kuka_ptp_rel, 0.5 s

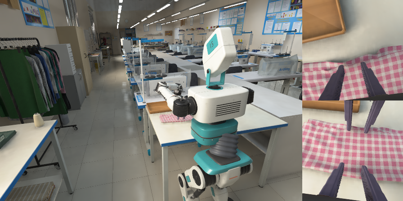R joints 83 1 -98 106 -127 98 116, 428 42 37, 51 -9 -85, -18 -98 0, 43. L joints 97 4 -112 62 -75 73 44, 557 18 33, 4 -1 -100, -18 -98 0, 42. Torso joints 276. Base. Camera -758 658 743, 89 -26 -37, -30 -95 -5

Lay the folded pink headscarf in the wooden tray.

R: PTP_REL {A1 -1.72, A2 -0.14, A3 -2.01, A4 -0.85, A5 -2.11, A6 -1.46, A7 0.59}
L: PTP_REL {A1 -1.21, A2 -0.23, A3 -0.53, A4 -0.30, A5 -0.67, A6 -1.11, A7 0.09}
